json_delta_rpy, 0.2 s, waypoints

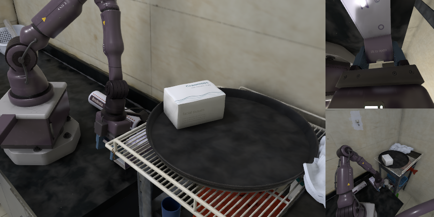R 248 -132 877, -17 -17 -97, 71 -71 0, 57. Camera 409 -832 1447, -1 85 -52, 100 1 0

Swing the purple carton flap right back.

{"arm": {"position": {"x": -0.8, "y": 0.5, "z": 0.1}, "rotation": {"roll": 0.1, "pitch": 0.0, "yaw": 0.0}, "grip": 0.85}}
